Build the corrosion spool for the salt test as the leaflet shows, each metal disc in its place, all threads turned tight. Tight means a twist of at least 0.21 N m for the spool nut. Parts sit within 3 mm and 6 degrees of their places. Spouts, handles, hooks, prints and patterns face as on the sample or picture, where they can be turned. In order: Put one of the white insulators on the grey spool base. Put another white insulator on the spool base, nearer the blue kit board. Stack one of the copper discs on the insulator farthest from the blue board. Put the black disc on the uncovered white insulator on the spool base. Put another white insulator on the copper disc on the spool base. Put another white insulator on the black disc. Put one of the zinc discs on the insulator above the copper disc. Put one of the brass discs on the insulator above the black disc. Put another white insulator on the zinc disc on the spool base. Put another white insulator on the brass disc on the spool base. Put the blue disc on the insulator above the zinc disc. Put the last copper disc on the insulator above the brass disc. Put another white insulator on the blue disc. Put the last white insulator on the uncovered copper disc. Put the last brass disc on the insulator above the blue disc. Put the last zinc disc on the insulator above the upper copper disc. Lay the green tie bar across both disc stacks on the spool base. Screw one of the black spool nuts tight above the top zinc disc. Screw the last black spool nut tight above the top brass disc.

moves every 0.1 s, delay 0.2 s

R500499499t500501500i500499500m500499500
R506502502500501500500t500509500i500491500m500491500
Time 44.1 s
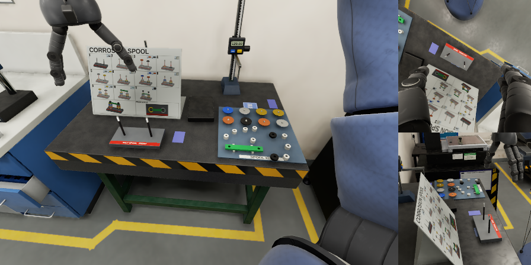C544 R434558367500600500408500461152t500408677i515590678m485590678e544457351

R516508508500502500500t500512500i500488500m500488500
R528514515500503500500t500511500i500489500m500489500
R538518521500504500500t500509499i500490499m500490499e533512514
R543521523500505500500t500507500i500489500m500489500e536513513
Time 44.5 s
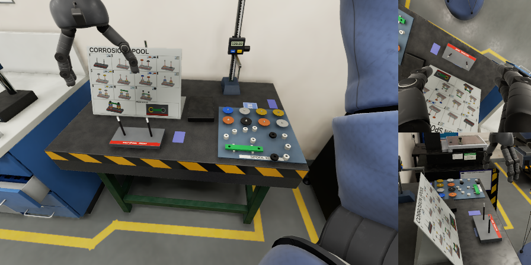C544 R441561371500600500407500463137t500420677i515579679m485579679e550459355

R543521523500505500500t500506500i500489500m500489500e537514512
R543521523500505500500t500506500i500489500m500489500e536516512
R543520523501505499500t500507500i500489500m500489500e536516511
R543521523501506499500t500507500i500489500m500489500e535516510
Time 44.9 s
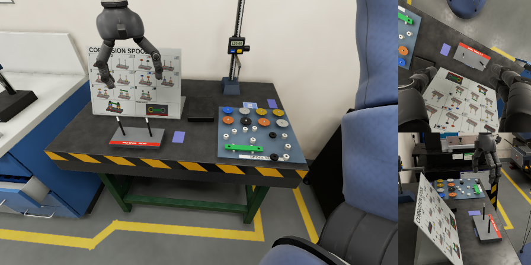C544 R458571381499600499405499470116t500428677i515566678m485566678e566464359

R543521523500506499500t500508500i500489500m500489500e535517508
R543521523500505500500t500508500i500488500m500488500e535517507
R542521523501505500500t500509500i500488500m500488500e534517506
R536518520501504499500t500509500i500488500m500488500e528515505
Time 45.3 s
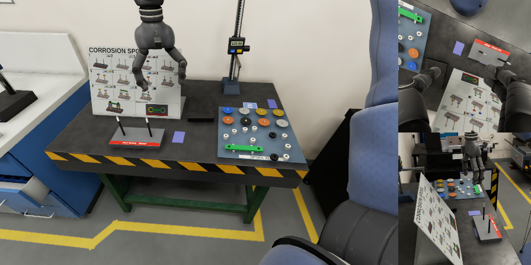C544 R476580392499600499402499478094t500437677i515553678m485553678e581471362

R527513514500503499500t500509500i500488500m500488500e520513504
R516507508t500509500i500488500m500488500e512508502
Rt500510500i500488500m500488500
Rt500511500i500487500m500487500
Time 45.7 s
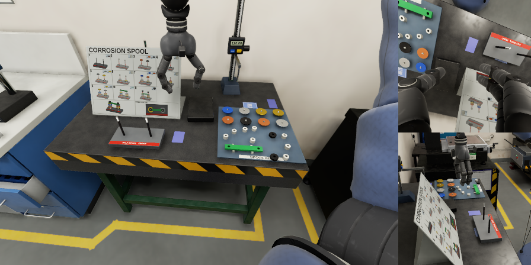C544 R488587399499600499402499482069t500447677i515539678m485539678e590476364

Rt500512500i500487500m500487500
Rt500512500i500494500m500494500
Rt500513500i500494500m500494500
Rt500513500
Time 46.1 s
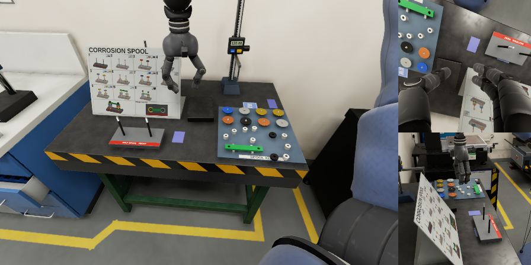C544 R489586399500600500402500482042t500461677i515525678m485525678e591476364

R499497498t500506500i500498500m500498500
Rt500507498i500493498m500493498
Rt500505500i500499500m500499500
Rt500507498i500496499m500496499
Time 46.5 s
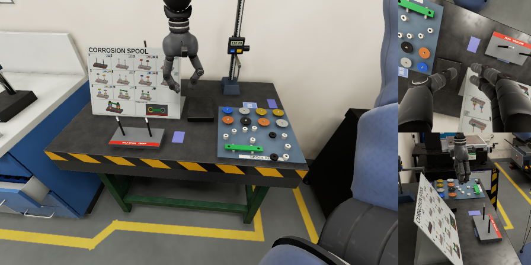C544 R489586399500600500402500482028t500472677i515522678m485522678e590475363

Rt500511497i500493498m500493498
Rt500501500i500502500m500502500 B499500498
B491501488
Rt500495502 B479503470
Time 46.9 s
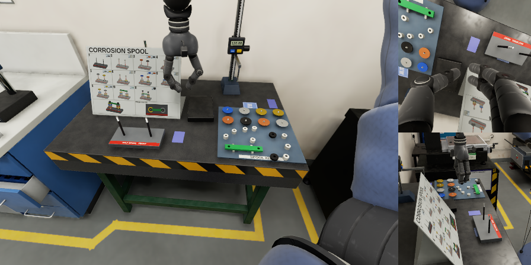C544 R489586399500600500402500482012t500481674i515516677m485516677e591476363

B468506453
B462507444
B462506446
B469505455
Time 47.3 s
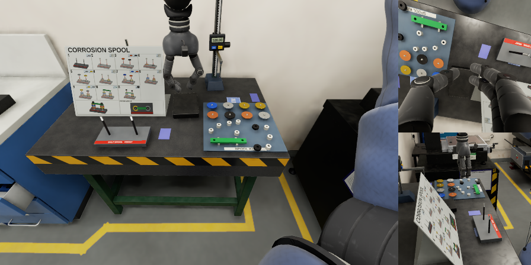C544 R489585398500600500402500482022t500477676i515522678m485522678e591475363

B481503472
hold
hold
hold
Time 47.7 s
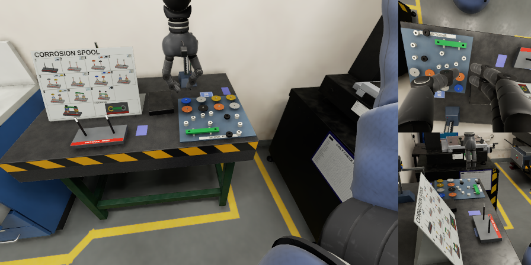C544 R488586400500600500402499482022t500477676i515522678m485522678e589476365

R501496496501501500500
hold
hold
hold
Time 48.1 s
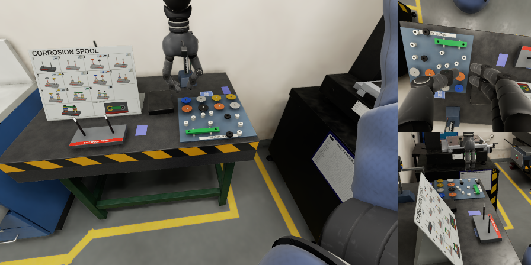C544 R489586399500600500401500483022t500477676i515522678m485522678e591475363

hold
R500514499
R501530499
R502545500e499524517
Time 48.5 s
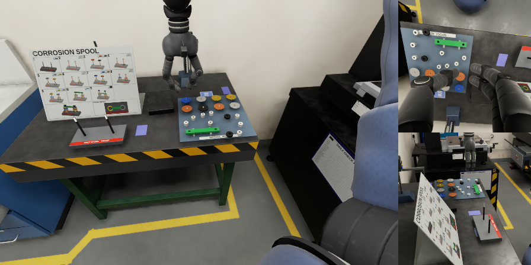C544 R489588399500600500401500483022t500477676i515522678m485522678e591477364

R501551501e498526518
R501555500e497529520
R501552500e498531520
R501542500e502533519
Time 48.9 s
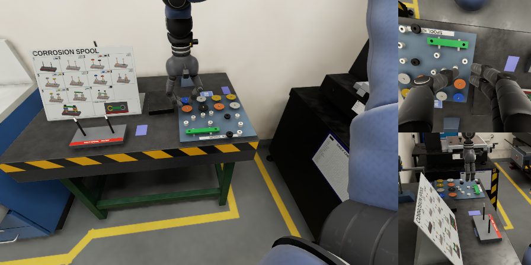C544 R489609400500600500401500483022t500477676i515522678m485522678e589486371

R502530499e506534517
R501514499e506522510
R500504499e503511505
hold
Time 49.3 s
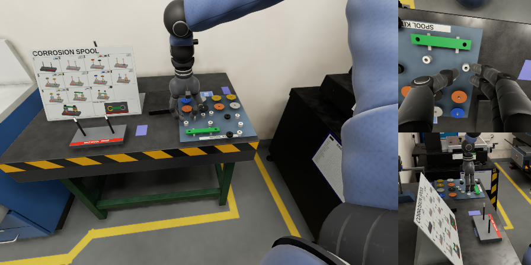C544 R490623400500600500401500483022t500477676i515522678m485522678e590498377

R499498498500500500500
R499500499
R500506499
R500513499
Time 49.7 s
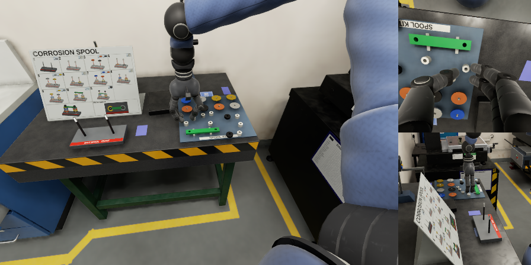C544 R490623400500600500401500483022t500477676i515522678m485522678e590499378

R500515499
R499512498
R499506498
hold
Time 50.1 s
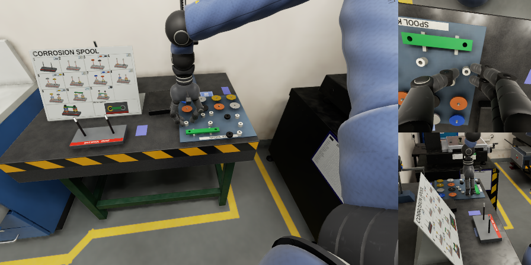C544 R490629400500600500401500483022t500477676i515522678m485522678e589502380

hold
Rt500504500i500497500m500497500
Ri500496500m500496500
Rt500505500
Rt500504500i500496500m500496500
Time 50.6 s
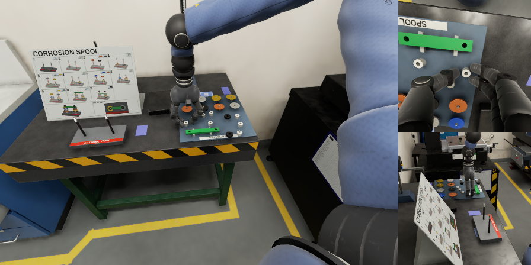C544 R490630400500600500401500483018t500479676i515520678m485520678e589503380

Rt500504500i500496500m500496500
Rt500504500i500496500m500496500
Rt500505500i500496500m500496500
Rt500501500i500499500m500499500
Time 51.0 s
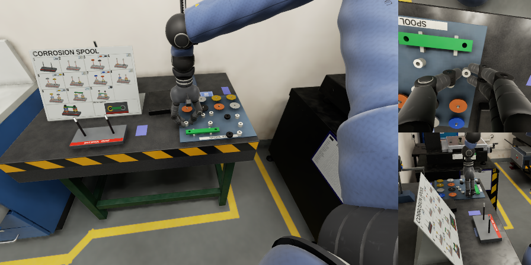C544 R490630400500600500401500483010t500483677i515516678m485516678e589503380

Rt500504498i500497499m500498499
Rt500507496i500495497m500495497
Rt500509496i500493497m500493497
hold
Rt500508497i500493498
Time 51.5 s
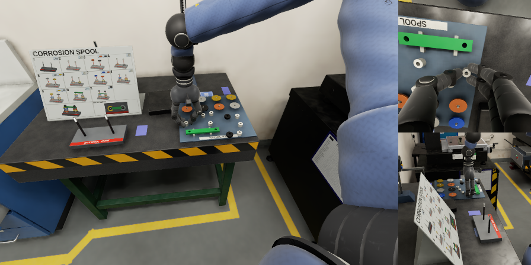C544 R490630400500600500401500483007t500485676i515515678m485515677e589503380

hold
hold
R499489499
R496479498e500490495
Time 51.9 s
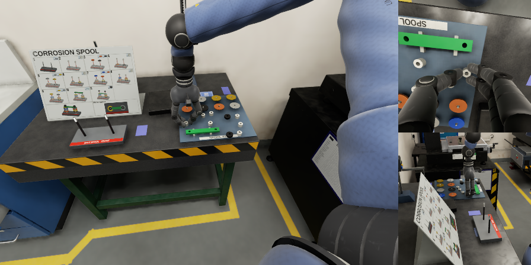C544 R490630400500600500401500483007t500485676i515515678m485514677e589503380

R483471496e489484495
R469469493e476484498
R456470491e464484500
R451473490e459486501
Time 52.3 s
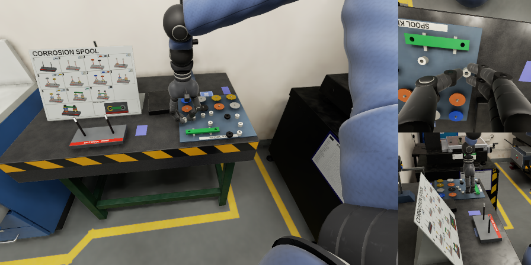C544 R485621399499600500401499483007t500485676i515515678m485514677e584496378

R449475490e457487500
R449474489e457488499
R449474489e456489497
R448474489e456490496
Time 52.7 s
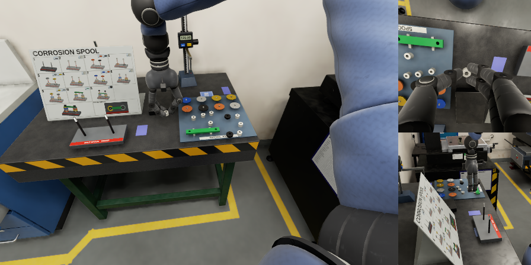C544 R466610395500600500401500483007t500485676i515515678m485514677e566490377

R448475489e456490494
R448475489500501501500e455491493
R448479489e454494492
R446484489e451498492
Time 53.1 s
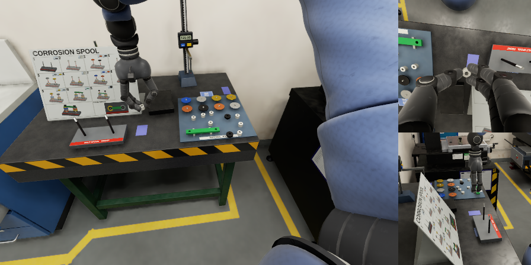C544 R444600390500600500401500483007t500485676i515515678m485514677e547484374

R444492488e448502492
R443498489
R443501488
R444502488
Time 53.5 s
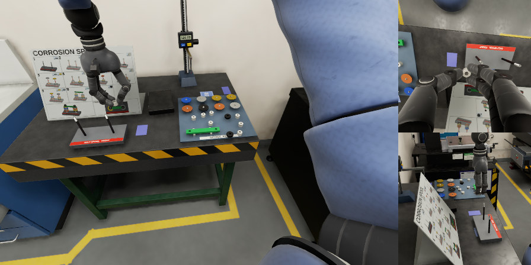C544 R422595386500600499401500484007t500485676i515515678m485514677e526484370

R446501488501501500500e447509486
R449501489e450508484
R460501491e461509487
R473501494e475508491
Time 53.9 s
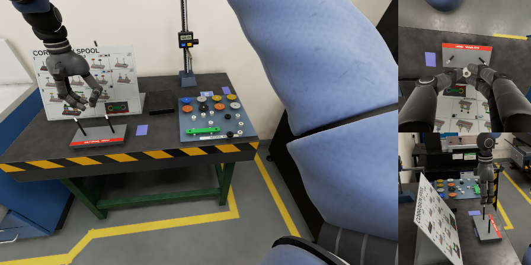C544 R399596381500600499401500485007t500485676i515515678m485514677e503487363

R487500497
hold
R500498499
hold
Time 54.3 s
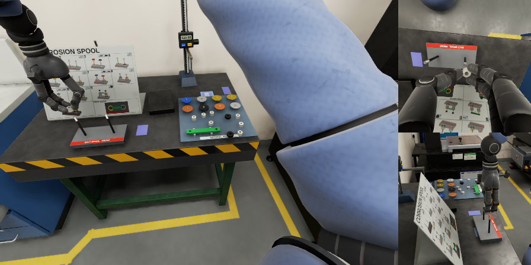C544 R389596380500600500401500485007t500485676i515515678m485514677e497488361

R500499498
R502504496
R505509494
R504511494500500501500
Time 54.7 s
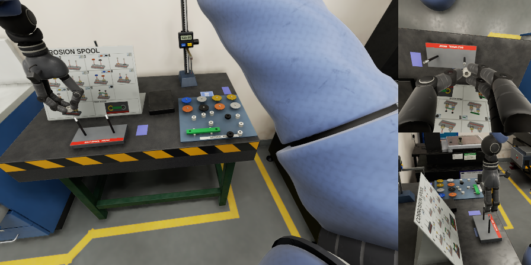C544 R389596379500600500401500485007t500485676i515515678m485514677e497489361

R501510497
R500509498
R500509498
R500512499
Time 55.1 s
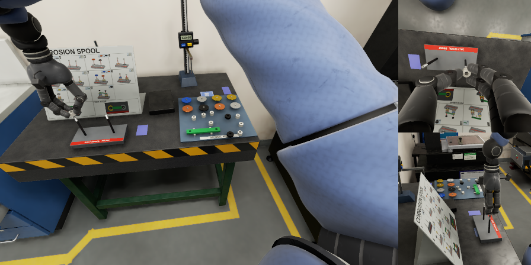C544 R390601378499600500401499485007t500485676i515515678m485514677e499491364

R500518499i500492497
R500528499e493516506
R499536499
R499538499
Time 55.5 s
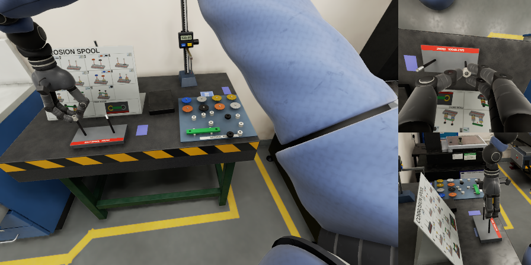C544 R391608378499600500401499485007t500485676i515514678m485514677e498495366

R500534498
R500525498
R500515498t500506498i500494498m500496499
R499506499t500502499i500498499m500499499
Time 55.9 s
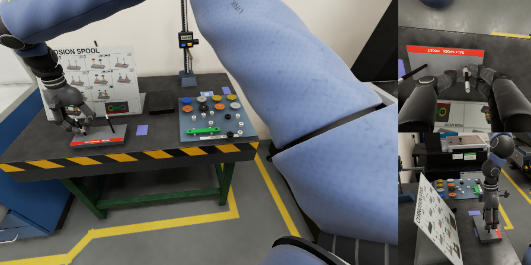C544 R391623378499600500401499485007t500485676i515514678m485514677e496504369

Rt500499500i500501500m500501500
Rt500498500i500502500m500502500
Rt500498500i500502500m500502500
hold
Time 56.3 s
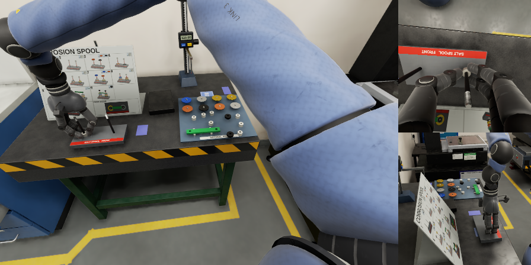C544 R390626378499600500401499485009t500483676i515515678m485515677e496505370

Ri500501500
Rm500501500
hold
Rt500499500i500501500
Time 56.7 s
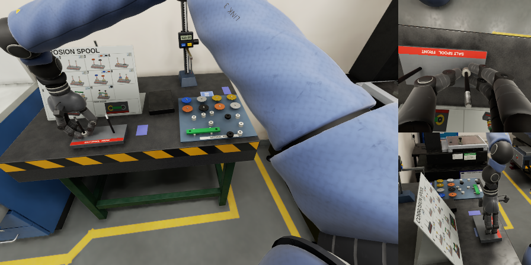C544 R390626378499600500401499485012t500482676i515517678m485517677e496505370

hold
Rt500498500
Ri500501500m500501500
R500499499m500501501
R501499499
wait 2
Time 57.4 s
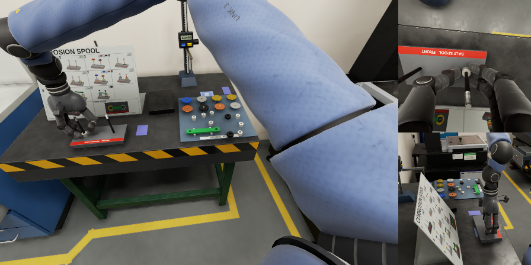C544 R390626378499600500401499485016t500480676i515518678m485518678e496505370

hold
R499483499t500497500i500504500m500504500e498491495
R499466499e500481491
R500450498t500497500e503473488
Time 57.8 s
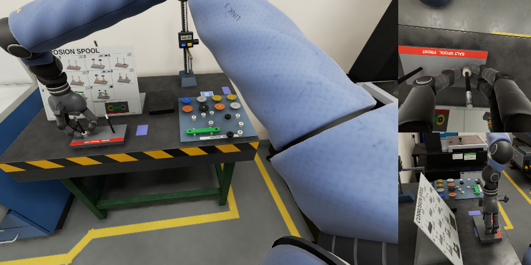C544 R391624378499600500401499485017t500479676i515519678m485519678e497504369

R501446498e504472487
R506445501
R515451504500501499500
R532469508500502499500
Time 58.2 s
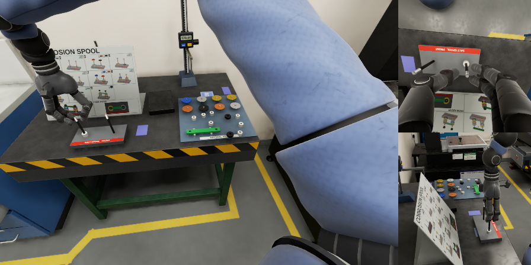C544 R392603378499600500401499485023t500477676i515522678m485522678e500491365

R546488512500503499500e542491512
R555499515500504500500e549496516
R556500515500504500500e551498516
R555500514499503500500e550500514
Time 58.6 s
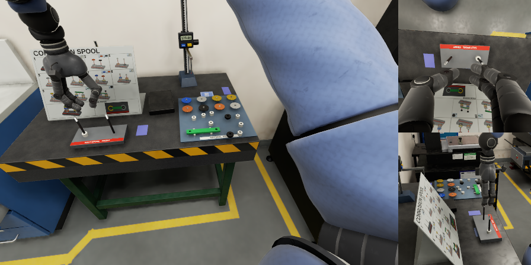C544 R409595383499600501401499489023t500477676i515522678m485522678e517485368

R554501513499503499500e549501512
R554505513500504499500e547504511
R553509514500504499500e547506511
R553513514500503499500e547509510
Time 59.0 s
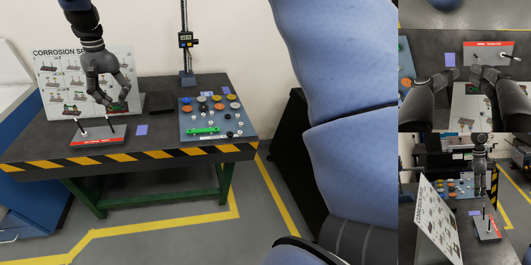C544 R432596390499600500400499494023t500477676i515522678m485522678e539485374

R552516514500503499500e545511509
R552518513500504499500e545513508
R551517513500504499500e545513506
R552518512500503499500e545514504
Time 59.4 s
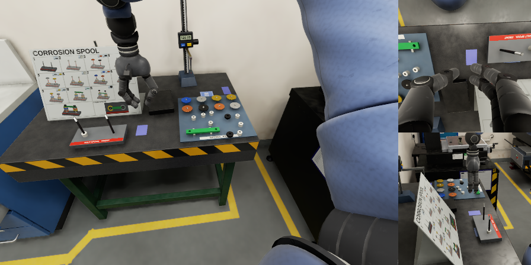C544 R454603396499600500400499499023t500477676i515522678m485522678e559489377

R551517513500503500500e545514502
R552517513500503500500e545514501
R552517513500504499500e544515500
R551520512500503499500e541517499
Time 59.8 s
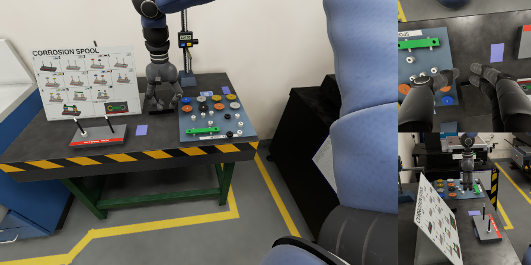C544 R475611403498600500400498504023t500477676i515522678m485522678e579494378

R547521513500503499500e539519499
R536520509e529517500
R524517505500502500500e518512500
R511510502e508508501
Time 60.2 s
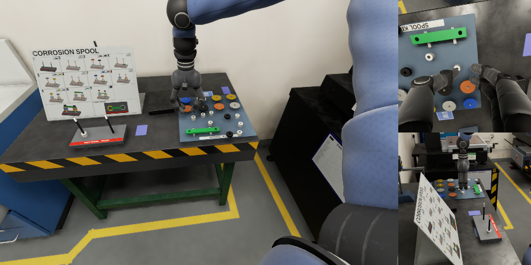C544 R494620408499600500400499508023t500477676i515522678m485522678e594501378

R503502500
hold
hold
hold
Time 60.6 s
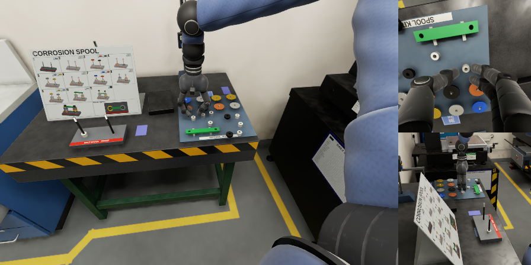C544 R498623409499600500400499509023t500477676i515522678m485522678e597502377

hold
R500506499
R500513499501500499500
R500516499
R499512499
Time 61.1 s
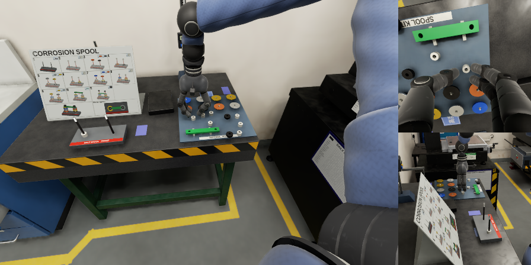C544 R498626409499600500400499509023t500477676i515522678m485522678e596504378

R499506499
hold
hold
Rt500504500i500496500m500495500
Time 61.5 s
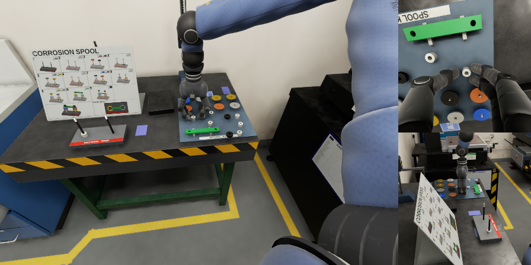C544 R498630409500600501400500509023t500477676i515522678m485522678e596506379

Ri500495500
Rt500504500m500495500
Rt500504500i500495500m500494500
Rt500504500i500495500m500494500
Rt500504500i500495500m500494500
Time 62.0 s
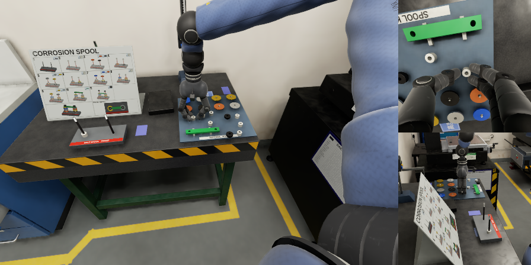C544 R498630409500600501400500509015t500480676i515518678m485518678e596506379

Rt500499500i500499500m500494500
Rt500502499i500499499m500498499
Rt500506498i500496498m500496498
Rt500510497i500494498m500495497
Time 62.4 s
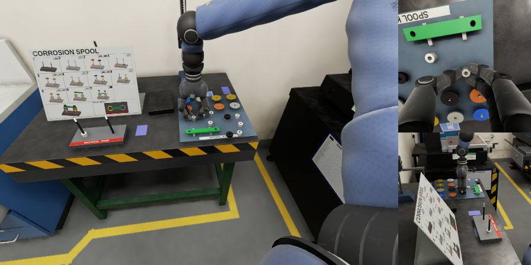C544 R498630409500600501400500509010t500482677i515515678m485513679e596506379

Rt500508497i500495498m500496498
Rm500495498
Ri500494498
hold
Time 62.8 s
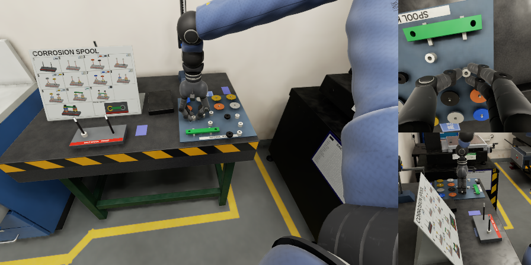C544 R498630409500600501400500509007t500484676i515515678m485513678e596506379

hold
R500490498
R497481498e500491496
R485473495500499500500e490486497
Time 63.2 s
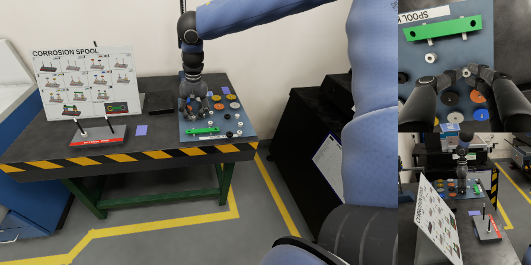C544 R498629409500600500400500509007t500484676i515515678m485513678e596505379

R472471491500498500500e478484499
R460473487500497499500e468485502
R454476486500496499500e462486503
R451478485500495500500e460487503
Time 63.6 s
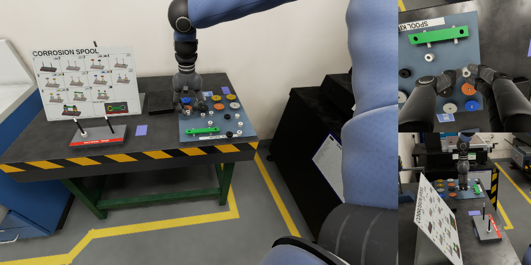C544 R488618406500600501400500507007t500484676i515515678m485513678e588498378

R452478484500496500500e460487501
R452478484500496500500e460489500
R452478484500496500500e460490499
R451478485500496501500e459490498
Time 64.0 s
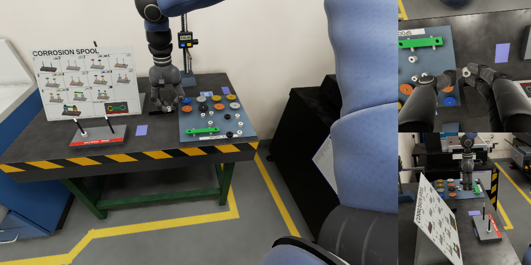C544 R468609400500600500400500500007t500484676i515515678m485513678e570492378

R451479485500496501500e459490496
R451479485500496500500e458491495
R452479484500496500500e457492494
R450482484500496500500e456494493
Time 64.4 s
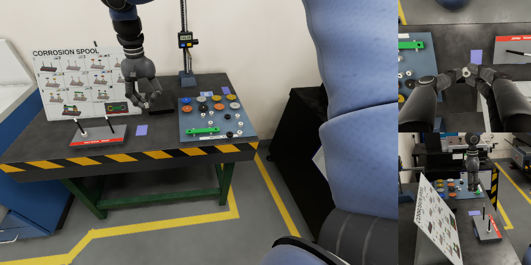C544 R448601394500600500400500494007t500484676i515515678m485513678e553486376

R450487484500495501500e455497493
R451494484500495501500e455500493
R455499485500496500500
R464502488
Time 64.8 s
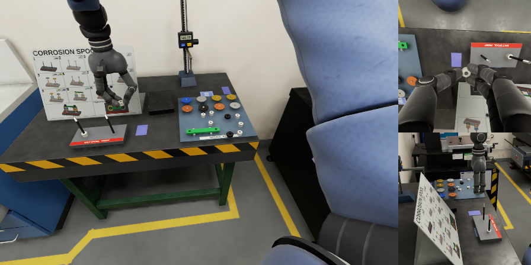C544 R427596387500600500401500488007t500484676i515515678m485513678e534484372

R475502492501498501500
R488500496
R496499498
hold
